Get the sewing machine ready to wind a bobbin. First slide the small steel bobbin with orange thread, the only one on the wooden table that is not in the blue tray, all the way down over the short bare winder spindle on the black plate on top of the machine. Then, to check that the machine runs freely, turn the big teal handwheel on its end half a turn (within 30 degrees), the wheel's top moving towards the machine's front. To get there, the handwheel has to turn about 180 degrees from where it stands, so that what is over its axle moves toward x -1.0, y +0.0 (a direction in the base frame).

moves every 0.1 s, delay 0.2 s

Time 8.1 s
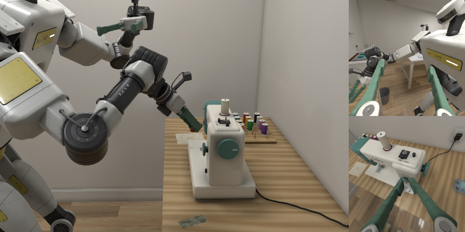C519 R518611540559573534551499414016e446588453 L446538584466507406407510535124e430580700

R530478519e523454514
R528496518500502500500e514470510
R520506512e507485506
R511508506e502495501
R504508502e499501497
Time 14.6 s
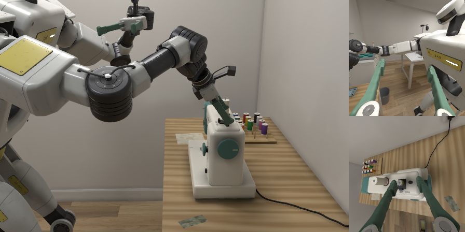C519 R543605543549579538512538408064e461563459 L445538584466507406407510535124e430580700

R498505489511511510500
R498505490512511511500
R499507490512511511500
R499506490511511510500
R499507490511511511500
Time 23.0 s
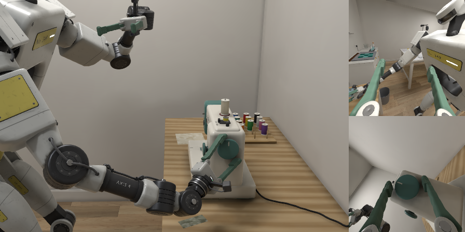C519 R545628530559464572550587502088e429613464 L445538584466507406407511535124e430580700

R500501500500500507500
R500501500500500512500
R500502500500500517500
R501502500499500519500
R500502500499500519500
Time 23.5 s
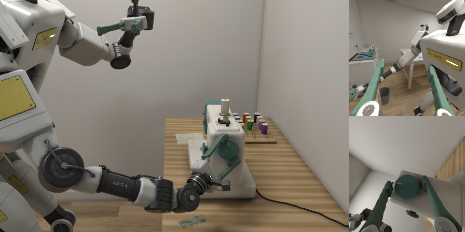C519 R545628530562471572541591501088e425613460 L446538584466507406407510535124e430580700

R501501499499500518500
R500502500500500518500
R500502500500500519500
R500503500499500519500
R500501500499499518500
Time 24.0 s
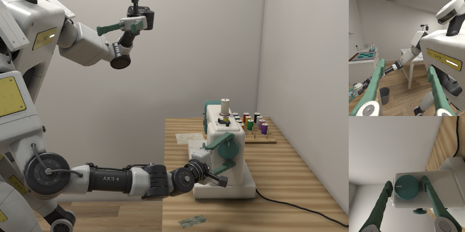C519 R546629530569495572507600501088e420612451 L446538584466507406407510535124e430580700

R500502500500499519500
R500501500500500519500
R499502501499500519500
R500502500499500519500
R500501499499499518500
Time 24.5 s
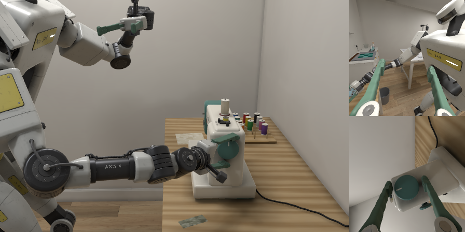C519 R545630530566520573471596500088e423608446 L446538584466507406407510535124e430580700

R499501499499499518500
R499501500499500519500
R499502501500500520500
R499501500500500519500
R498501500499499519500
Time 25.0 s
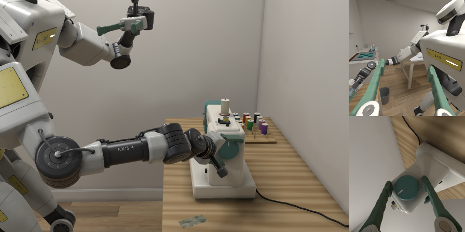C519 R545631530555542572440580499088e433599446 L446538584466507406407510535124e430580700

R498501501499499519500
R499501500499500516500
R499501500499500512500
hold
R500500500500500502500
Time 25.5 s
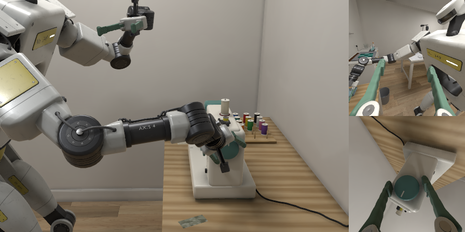C519 R544632530537558572417555499088e446588451 L446538584466507406407510535124e430580700

hold
R500499500500500500467
hold
R500500500
hold
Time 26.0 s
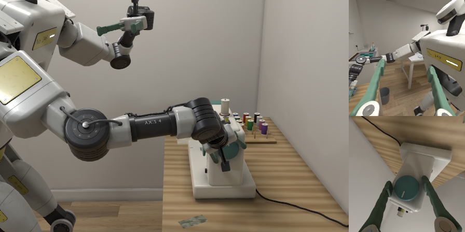C519 R544632530534561572413550498088e448586453 L446538584466507406407510535124e430580700

hold
hold
hold
hold
R499501500500499496500
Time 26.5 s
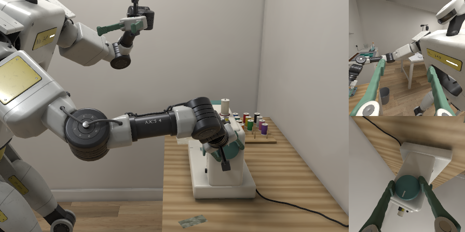C519 R544632530534561572414550499069e448586453 L446538584466507406407510535124e430580700

R500501500500499492500
R500501500500499487500
R500501500500500483500
R500500500500500481500
R500500500500499481500
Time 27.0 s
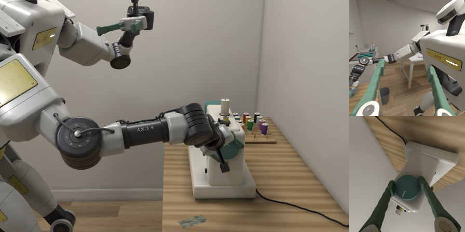C519 R545631530543555572422563499069e444590450 L445538584466507406407511535124e430580700

R500500500500499481500
R500500500500500481500
R500500500500500481500
R500500500500500481500
R500500500500500481500
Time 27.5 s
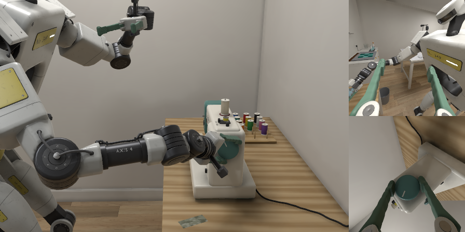C519 R545631530559536572449586499069e431601446 L445538584466507406407511535124e430580700

R500500500500500481500
R500500500500500481500
R500500500500500481500
R499500500500500482500
R499500500500500482500
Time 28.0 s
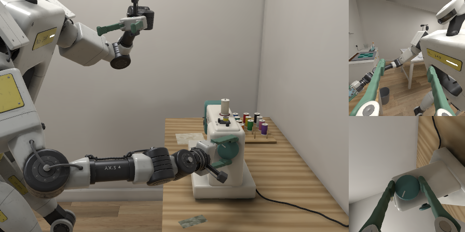C519 R546630530567512573483598500069e422609447 L445538584466507406407511535124e430580700

R499500500500500481500
R499500500500500481500
R499500500500501481500
R499500500500501481500
R499500500500500482500
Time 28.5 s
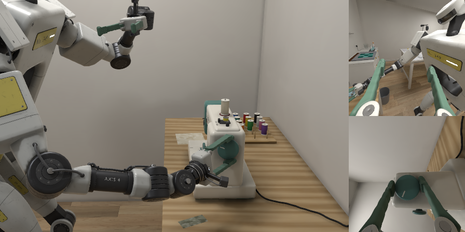C519 R546629530567487573518598501069e421613452 L446538584466507406407510535124e430580700

R499500500500500482500
R499500500500500485500
R499500500500500490500
R499501500500500495500
R499501500500500498500
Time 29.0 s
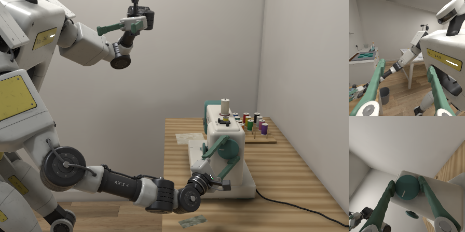C519 R545628530560466573547588501069e427613462 L446538584466507406407510535124e430580700

hold
hold
R499501500500500500521
hold
hold
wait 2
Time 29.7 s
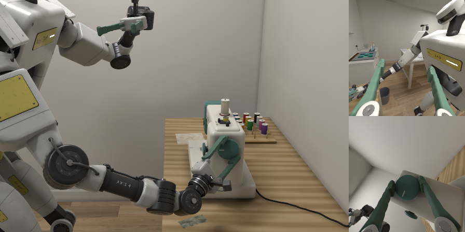C519 R545628530559465572550587501070e428613464 L446538584466507406407510535124e430580700

hold
R498501495500500500510
R493502488
R484502479498500500500
R474501472494501499500
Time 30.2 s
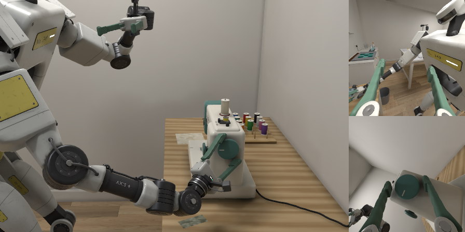C519 R545628529559465572550587501097e428613463 L446538584466507406407511535124e430580700

R468500469490502499500
R465498471488502500500
R467496475488502500500
R471496479490501499500
R477497484493500499500
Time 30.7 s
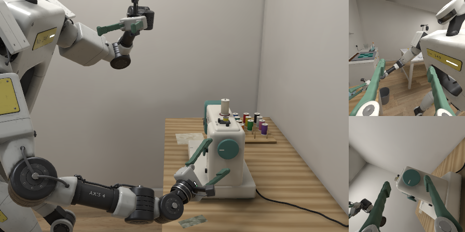C519 R531628515561475575550586488100e412612442 L445538584466507406407511535124e430580700

R484498489496500500500
R490498494
hold
hold
hold
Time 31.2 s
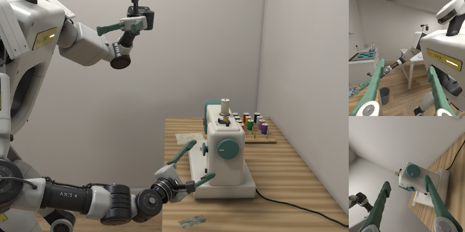C519 R520627507563484576550584477100e400607428 L445538584466507406407510535124e430580700

hold
R500500500
hold
hold
hold
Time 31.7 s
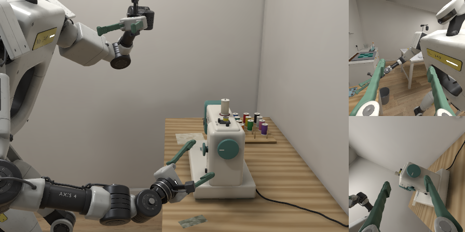C519 R520627507562484576550584477100e400607428 L446538584466507406407510535124e430580700

hold
hold
hold
hold
hold
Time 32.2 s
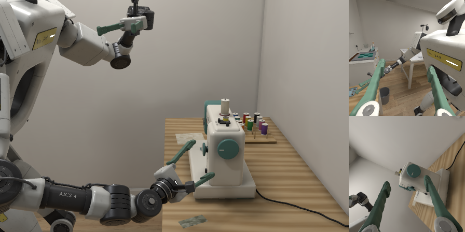C519 R520627507562484576550584477100e400607428 L446538584466507406407511535124e430580700

done
